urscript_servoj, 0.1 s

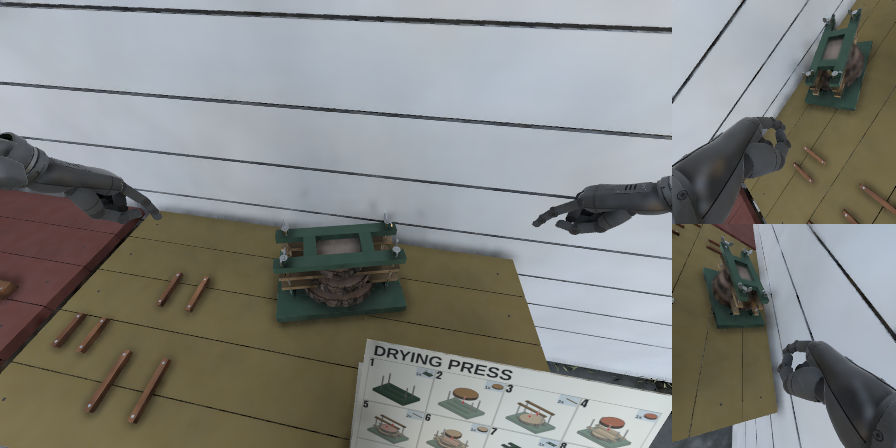R joints 76 91 -75 91 118 -65 -50, 394 -484 284, 0 0 -100, 72 69 0, 0, tips 32 78 94, 29 110 121, 6 40 64, -10 37 59, -22 37 55. L joints -29 106 32 108 108 -63 -10, 396 374 336, -16 11 -98, -80 56 20, 0, tips 33 -78 94, 29 -110 122, 5 -40 64, -10 -37 59, -22 -37 55. Torso joints 391. Base. Camera 69 0 683, 68 -3 -73, -4 -100 0
servoj([1.3281, 1.5810, -1.3134, 1.5835, 2.0537, -1.1334, -0.8691]) # right
rq_move(255) # right
set_thumb([0.032, 0.078, 0.094]) # right
set_index([0.029, 0.110, 0.121]) # right
set_middle([0.006, 0.040, 0.064]) # right
set_ring([-0.010, 0.037, 0.059]) # right
set_little([-0.022, 0.037, 0.055]) # right
servoj([-0.4982, 1.8492, 0.5664, 1.8857, 1.8919, -1.1048, -0.1747]) # left
rq_move(255) # left
set_thumb([0.033, -0.078, 0.094]) # left
set_index([0.029, -0.110, 0.122]) # left
set_middle([0.005, -0.040, 0.064]) # left
set_ring([-0.010, -0.037, 0.059]) # left
set_little([-0.022, -0.037, 0.055]) # left
set_torso([0.391])
set_base([0.000, 0.000, 0.0000])

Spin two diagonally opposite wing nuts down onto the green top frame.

servoj([1.3265, 1.5808, -1.3148, 1.5783, 2.0564, -1.1339, -0.8743]) # right
set_ring([-0.010, 0.038, 0.059]) # right
set_little([-0.022, 0.038, 0.055]) # right
servoj([-0.4983, 1.8530, 0.5675, 1.8890, 1.8916, -1.1032, -0.1705]) # left
set_thumb([0.033, -0.078, 0.095]) # left
set_ring([-0.010, -0.038, 0.059]) # left
